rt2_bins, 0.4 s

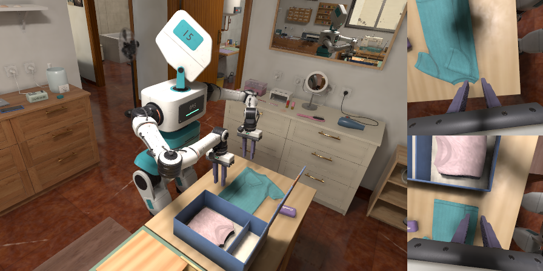R 384 -71 108, 11 0 -99, -99 1 -11, 30. L 389 227 107, 11 0 -99, -99 2 -11, 35. Base. Camera 839 -940 924, -47 73 -50, 82 58 6

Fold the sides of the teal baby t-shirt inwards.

0 130 128 128 128 128 128 185 130 127 128 128 129 128 185 128 128 128
